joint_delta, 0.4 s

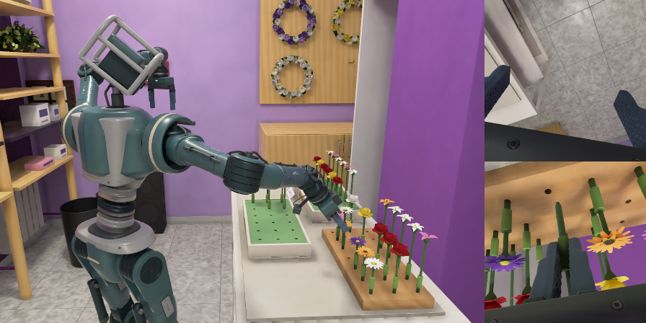R joints 96 110 -113 107 46 -55 68, 326 -659 145, 36 -50 -79, 81 59 -1, 10. L joints 139 39 -103 100 130 -102 61, 374 164 464, 0 0 -100, 0 100 0, 110. Torso joints 492. Base. Camera -700 -972 639, 80 54 -26, 56 -83 0

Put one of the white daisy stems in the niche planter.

R521480478661433367642491 L500501500501499501500500 B500500500
